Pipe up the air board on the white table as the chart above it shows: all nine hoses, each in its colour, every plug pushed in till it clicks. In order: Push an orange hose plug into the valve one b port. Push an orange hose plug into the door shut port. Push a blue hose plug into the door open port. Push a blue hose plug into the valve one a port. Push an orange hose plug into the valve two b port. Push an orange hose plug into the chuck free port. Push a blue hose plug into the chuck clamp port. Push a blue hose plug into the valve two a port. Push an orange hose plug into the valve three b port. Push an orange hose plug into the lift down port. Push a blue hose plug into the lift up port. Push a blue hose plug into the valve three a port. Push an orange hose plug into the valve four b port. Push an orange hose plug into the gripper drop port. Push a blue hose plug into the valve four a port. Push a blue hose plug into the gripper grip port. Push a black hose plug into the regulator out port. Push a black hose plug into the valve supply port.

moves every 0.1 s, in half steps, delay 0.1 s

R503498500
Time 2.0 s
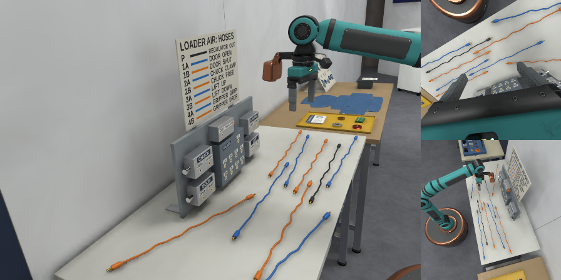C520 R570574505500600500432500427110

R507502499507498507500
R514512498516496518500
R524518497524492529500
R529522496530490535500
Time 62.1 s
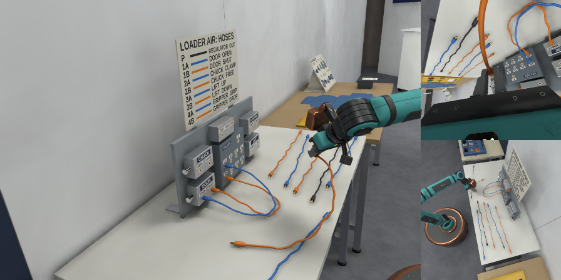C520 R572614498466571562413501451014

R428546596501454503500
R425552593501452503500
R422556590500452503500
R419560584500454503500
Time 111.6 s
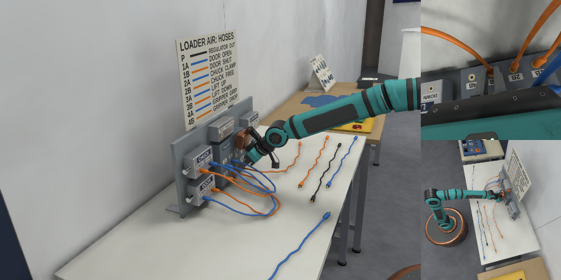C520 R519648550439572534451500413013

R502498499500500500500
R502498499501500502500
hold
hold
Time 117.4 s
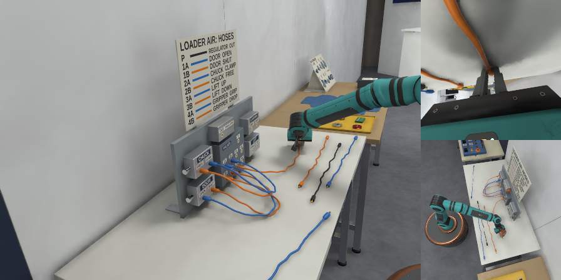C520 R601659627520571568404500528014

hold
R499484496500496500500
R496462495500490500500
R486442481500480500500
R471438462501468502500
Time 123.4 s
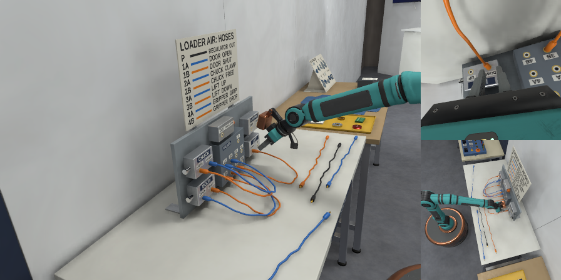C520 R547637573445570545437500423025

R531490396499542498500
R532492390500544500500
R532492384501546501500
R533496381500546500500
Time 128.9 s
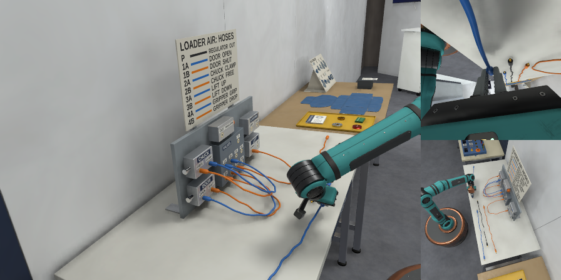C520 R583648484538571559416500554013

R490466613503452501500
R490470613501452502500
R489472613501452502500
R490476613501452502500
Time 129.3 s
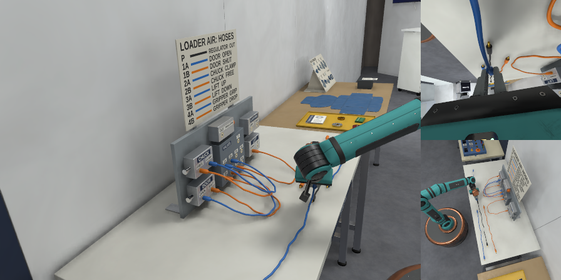C520 R580642506518571568403501525013

R489478615502452501500
R487480614502452502500
R487482614502452502500
R486484615502452502500
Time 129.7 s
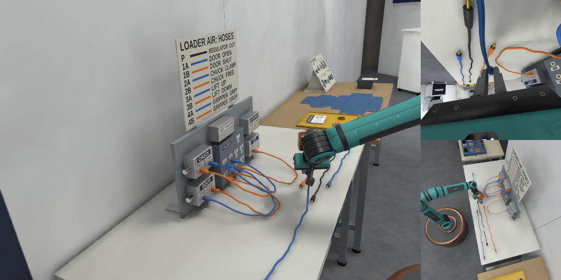C520 R578640523501571570400501501013

R483488616502452502500
R481490615502452502500
R481494614502452502500
R479498614501452502500
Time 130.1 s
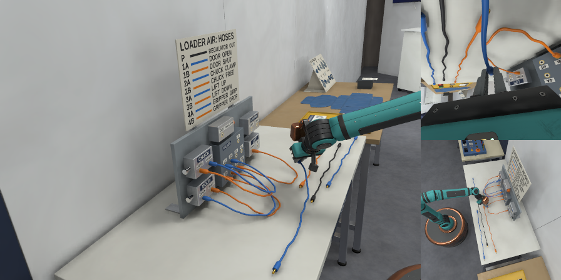C520 R574638545479571567405500470013

R477502614501452503500
R474504610501454503500
R471508606502454501500
R469512599502458501500
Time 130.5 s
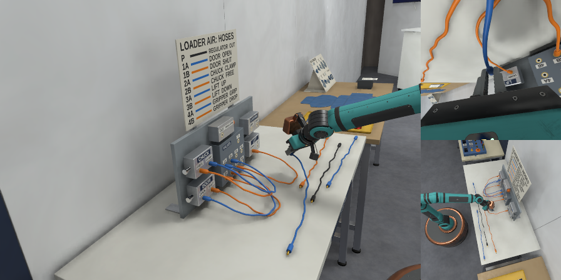C520 R570639562463571560415500447013

R469512594502460501500
R468514589500462503500
R465514583502464501500
R461518581501462501500
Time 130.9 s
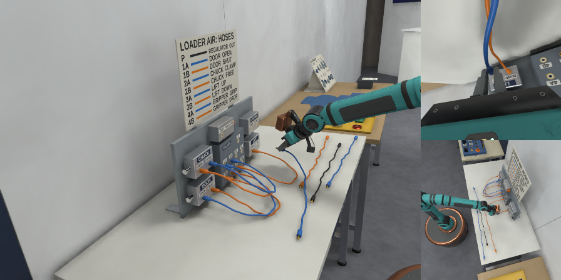C520 R564642580448571548432500427013

R456518576501464501500
R454516567501466502500
R455510553501474502500
R461504536
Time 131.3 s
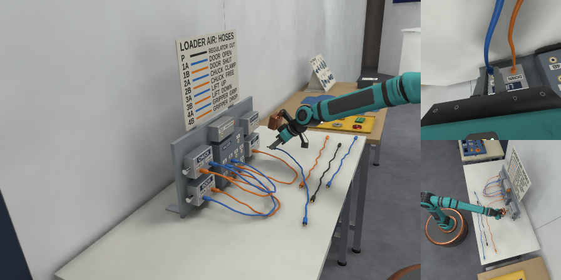C520 R556645592440571537448500415013

R470500521500494500500
R484498509
hold
hold
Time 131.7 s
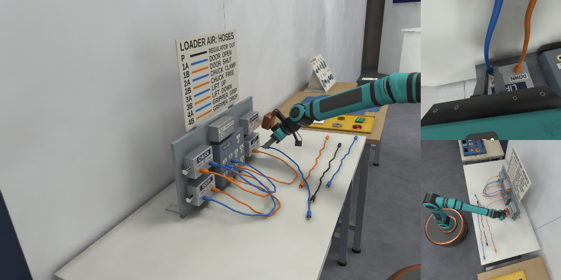C520 R552645595439571535450500413013

hold
R499498498
R496498500
R490496503
R489496504
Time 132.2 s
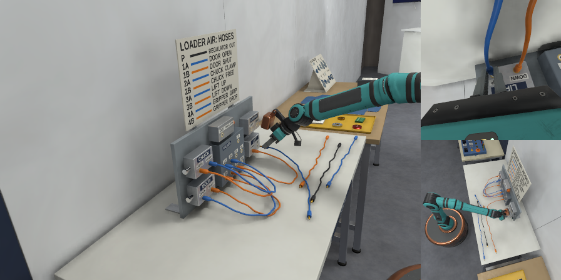C520 R552646595439571535450500413013

R489496504
R489496504
R489496504
R487496505
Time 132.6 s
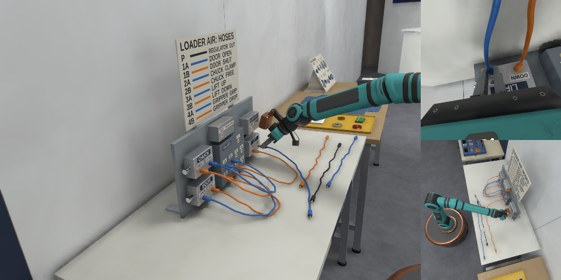C520 R549645596439571535450500413013

R488498507
R488498507
R488498507
R486498508
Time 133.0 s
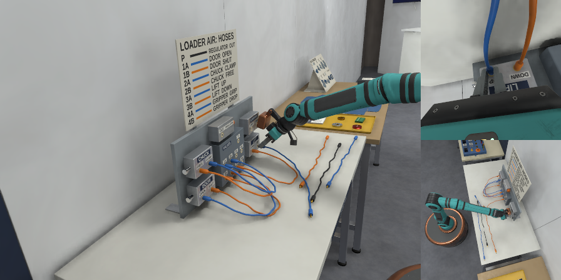C520 R548645597439571535450500413013

R483498510
R483498510
R483498510
R502498499
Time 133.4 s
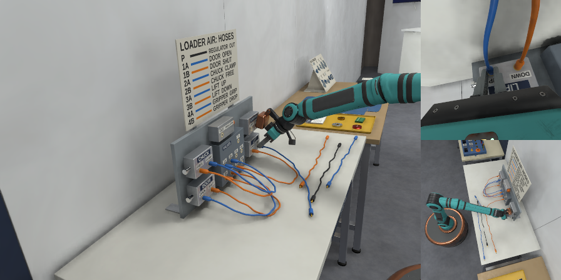C520 R547645598440572534450499413013

hold
hold
R502498499500500500500
hold
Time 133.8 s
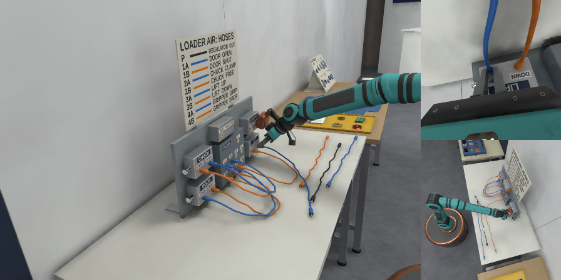C520 R547645598439571535450500413013

hold
R502498499501500502514
R503498498501500502511
R505498497
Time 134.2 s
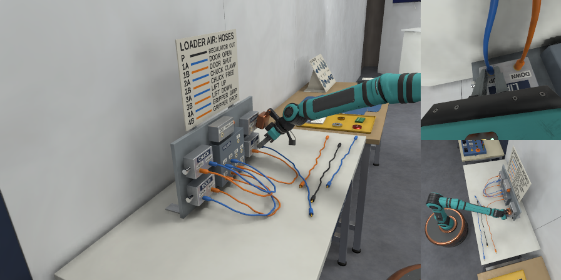C520 R547646598438571535450499413024

R509492495
R516476491500498500500
R526458481500492500500
R533450458500478500500
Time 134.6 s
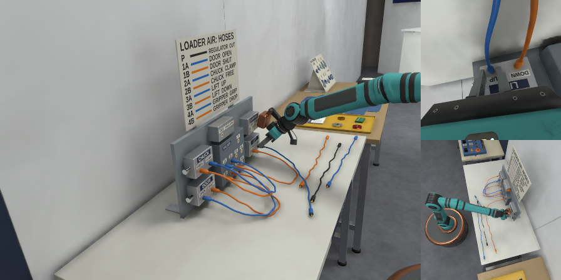C520 R549643597438571534451499413024

R538452433502464499500
R535462415500456500500
R530472404500452500500
R524480397500450500500
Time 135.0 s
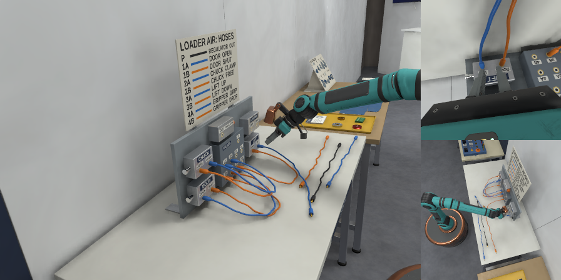C520 R555636584432571520472500404024

R522484396500450500500
R519488396500450500500
R518490395498450500500
R518494393498450500500
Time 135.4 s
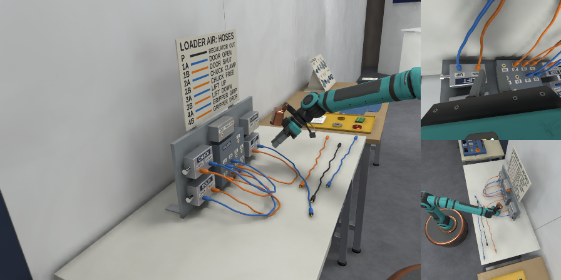C520 R558634566429570499501501400024

R517494392498450500500
R517496393498450500500
R517498393498450498500
R516500395498450500500
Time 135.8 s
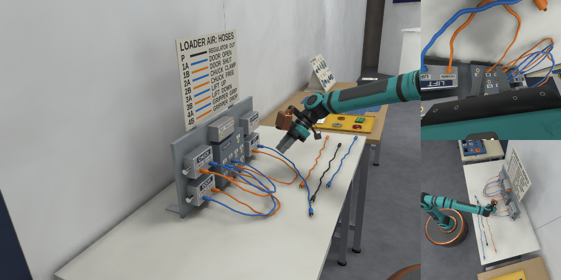C520 R561634548432571479530500405024

R516500394498450499500
R517504393498450499500
R516506392498450499500
R515510393500450500500
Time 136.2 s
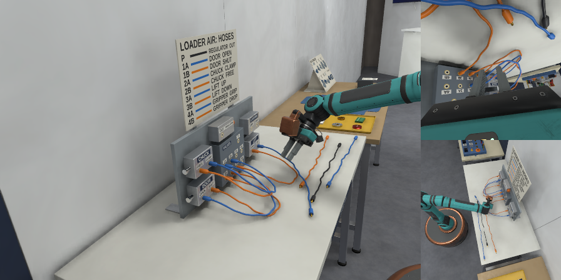C520 R564634530441571460556500417024

R516510395500450500500
R516512396498450499500
R518514394499450499500
R519514394499450499500
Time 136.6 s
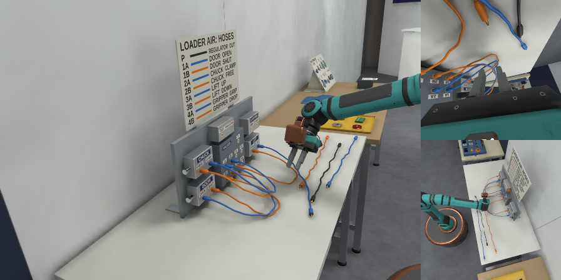C520 R566636512455571445578500437024

R518512398499450498500
R516508408499456498500
R513506425499464498500
R509502453498478501500
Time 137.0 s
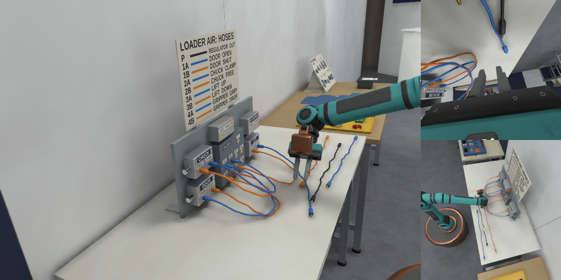C520 R569638496471571436591500459024

R507500477498488501500
hold
hold
hold
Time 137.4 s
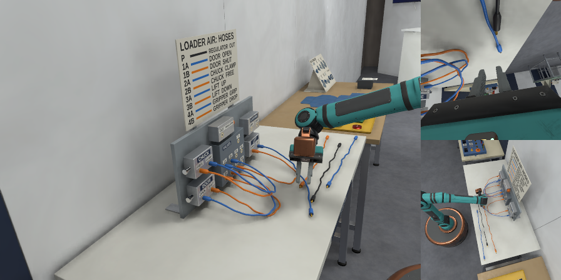C520 R569639494475570434593500464024

R508516471500494500500
R515538445502486499500
R521564426502480499500
R520576429500478500500
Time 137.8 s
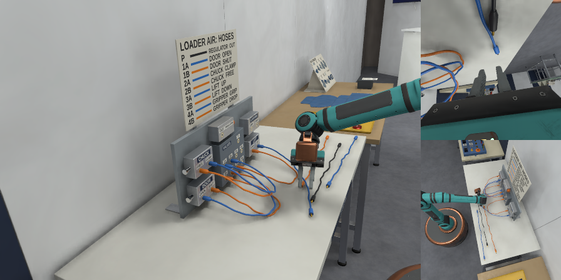C520 R571644486479571433595500470024

R516576451500482500500
R509564473500488500500
R506546490
R503532497
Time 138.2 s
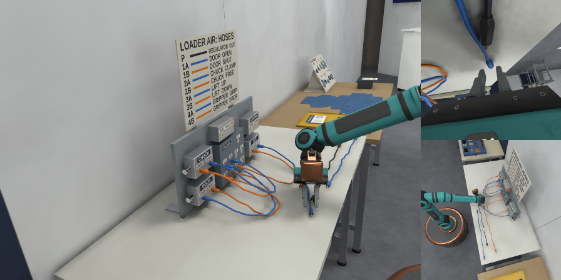C520 R573656480485571431598500478024

hold
R502506500
R502500500
hold
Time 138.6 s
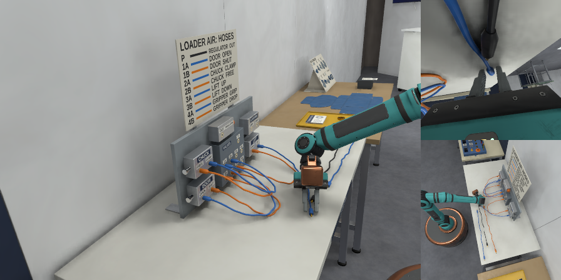C520 R573659480485571431598500478024

hold
R502498500500500500476
hold
hold
hold
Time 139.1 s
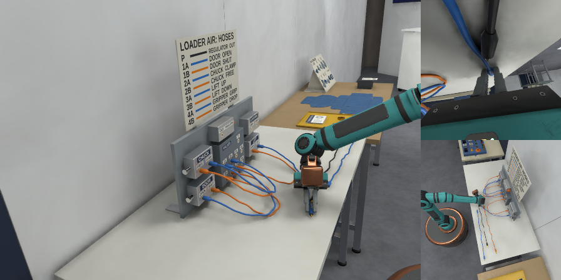C520 R573659480485571431598500478014

R500484502500504500500
R500464502500510500500
R494444512500522500500
R490440525500534500500
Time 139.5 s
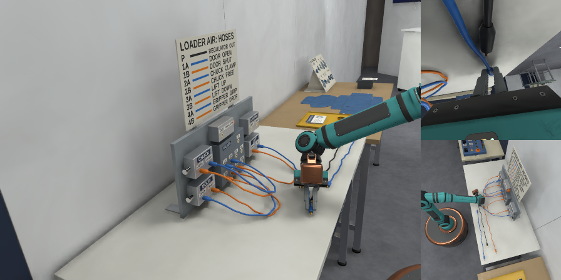C520 R573654481482571432596499473014

R480442541501542502500
R475450551501546502500
R473458555501546502500
R471462559500548500500
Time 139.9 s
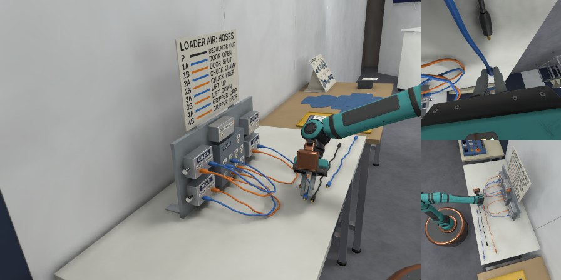C520 R569646488465571439586499450014

R471466561501548502500
R470468562501548502500
R469472563501548502500
R468472562501548501500
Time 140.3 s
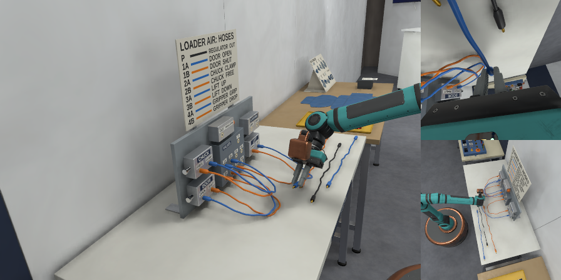C520 R563640499449571451569499427014

R468476563501548501500
R466476563502548501500
R465478563502548501500
R463480564502548501500
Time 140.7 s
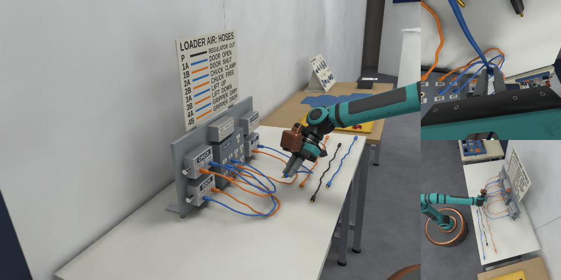C520 R556636512436571469543499410014

R461484563502548501500
R461486561500548500500
R460488560500548500500
R459490561502548501500
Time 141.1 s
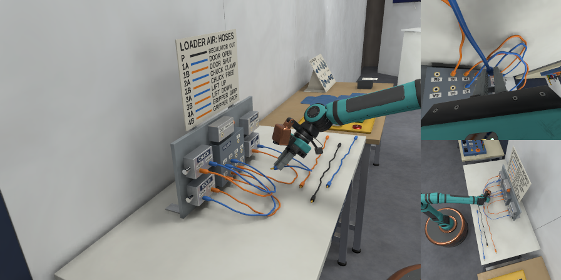C520 R550634521431571486519499402014

R456492561502546500500
R455494559502546500500
R451496558502548500500
R451496557502548500500
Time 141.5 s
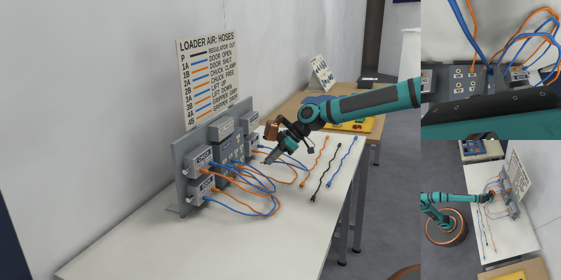C520 R542633532430571505491499400014

R449500555502548500500
R448502553502548502500
R446502550502546501500
R445502545502542499500
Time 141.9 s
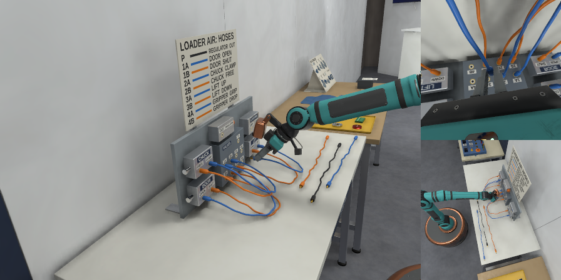C520 R532634542435571527461499408014

R448500537502534499500
R456500529
R472498519
hold
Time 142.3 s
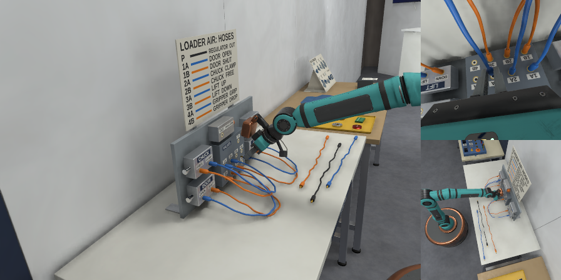C520 R525634547439571535450500413014

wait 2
R502498499
R497498502
R493498504
R490498506
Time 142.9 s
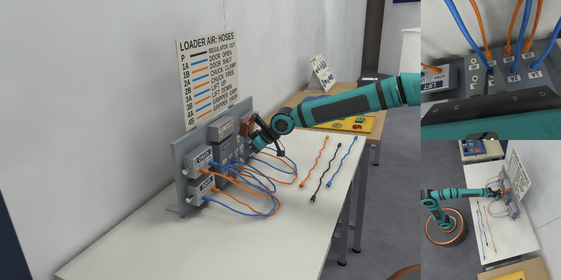C520 R524634547439571535450500413014

R490496506
R490496506
R490496506
R491496508
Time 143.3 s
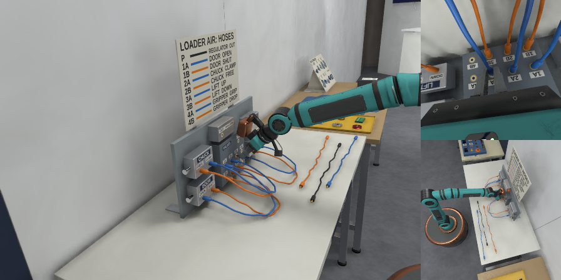C520 R522634549439571535450500413014

R490498506
R488498507
R488498507
R486498508
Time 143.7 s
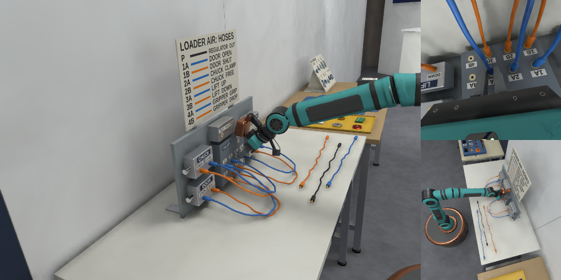C520 R520634549440572535450500413014

R484498509
R483498510
R483498510
R502498499
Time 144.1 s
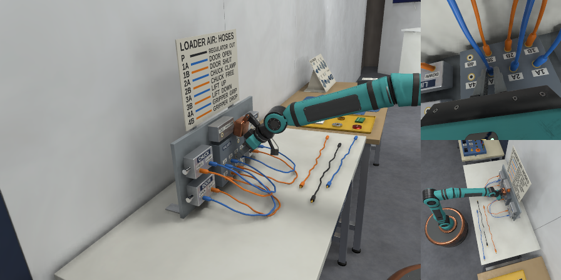C520 R519634550440572535450500413014

hold
hold
hold
hold
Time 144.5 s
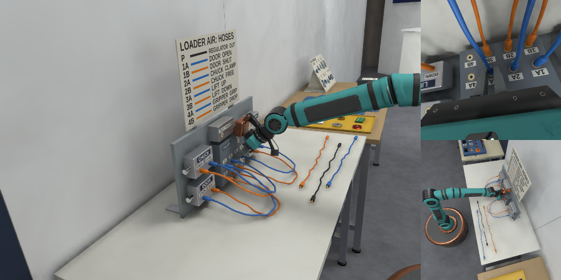C520 R519634550439571535450500413014

hold
R502496499500500500514
R503496498500500500511
R505496497
R510494497
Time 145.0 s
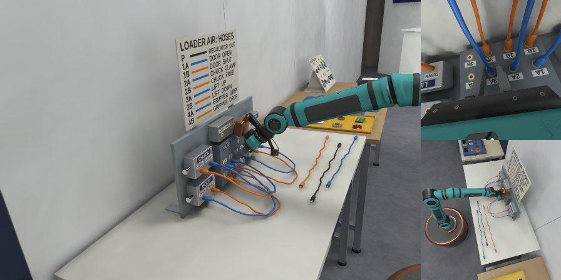C520 R519634550439571535450500413025

R517480493501498502500
R525464488501494502500
R543454482500480500500
R559458478498466501500
